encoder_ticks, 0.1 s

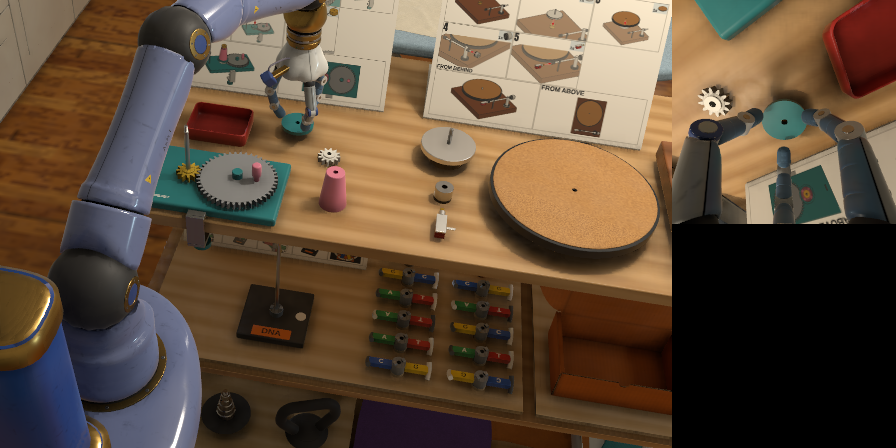R joints 5 50 -25 59 19 76 -57, 603 -169 47, -1 1 -100, 87 50 0, 53, tips 0 -35 147, 27 16 150, -31 18 147. Torso joints 445. Base. Camera -631 -345 966, 72 5 -69, 14 -99 8
2102,2617,1767,2725,2265,2910,1403,53,0,-35,147,27,16,150,-31,18,147,445,0,0,2048

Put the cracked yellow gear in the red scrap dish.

2095,2615,1747,2710,2278,2931,1399,49,0,-35,147,22,13,149,-31,17,147,445,0,0,2048
